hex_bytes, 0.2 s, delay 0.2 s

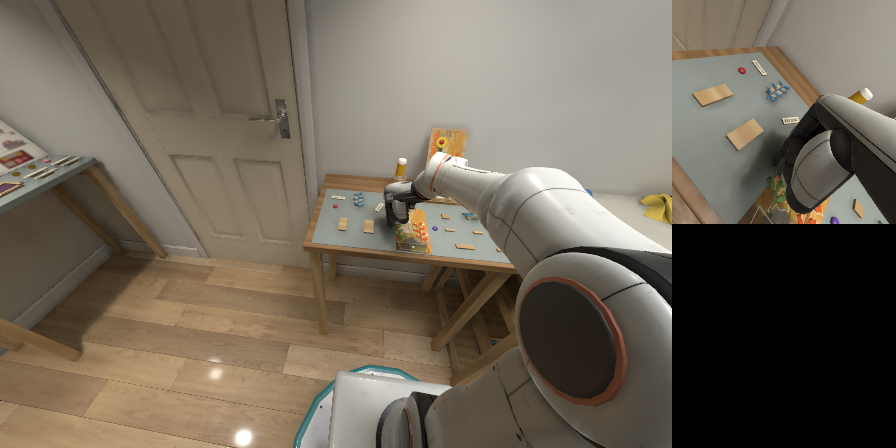R 187 516 552, 0 100 -1, -21 1 98, 0, tips 30 63 114, 24 68 177, 8 62 106, -14 57 94, -32 55 85. Base. Camera 536, 0 69 73, 100 0 0

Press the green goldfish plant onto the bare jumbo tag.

7D07FF7FF800800800FFF800800800800800800800800800800800800800800800800800800
